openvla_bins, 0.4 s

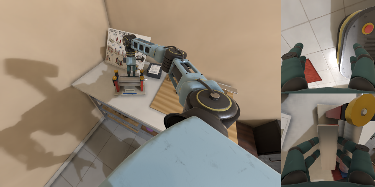R -65 -143 700, 0 78 62, 2 62 -78, 37, tips 18 -26 130, 19 27 131, -19 27 131, -19 -26 131. L -237 805 614, 0 62 78, 72 -55 44, 112, tips 19 66 131, 19 -66 131, -19 -66 131, -19 66 131. Base. Head -44 52. Camera 1355, 0 -62 -78

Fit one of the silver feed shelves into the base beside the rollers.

128 131 132 128 128 128 52 128 128 128 128 128 128 128 128 128 128 128 128 128 128 128 128 128 128 255 128 128 128 128 128 128 128 128 128 128 128 128 128 128 128 128 128
